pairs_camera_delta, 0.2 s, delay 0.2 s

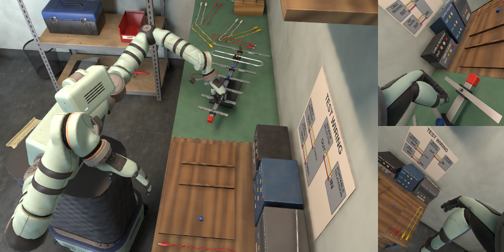R -144 139 779, 0 65 76, 95 23 -20, 81, tips 13 -10 103, 18 89 104, 3 90 105. L 128 -106 1418, 0 65 76, -82 -43 37, 0, tips 12 -35 105, 14 -43 105, 5 -36 59. Base. Camera 1134, -1 -65 -76

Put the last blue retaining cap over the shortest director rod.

R: position x=+0 y=+0 z=+0 thumb thumb_x=+0 thumb_y=+0 thumb_z=+0 index index_x=+0 index_y=+0 index_z=+0 | L: position x=-15 y=+72 z=-62 rotation rx=+0.0 ry=-1.8 rz=-2.2 grip=+13 thumb thumb_x=+0 thumb_y=+13 thumb_z=+0 index index_x=-1 index_y=-15 index_z=+0 middle middle_x=+0 middle_y=+0 middle_z=+3 | base forward=+0 left=+0 turn_left=+0.0
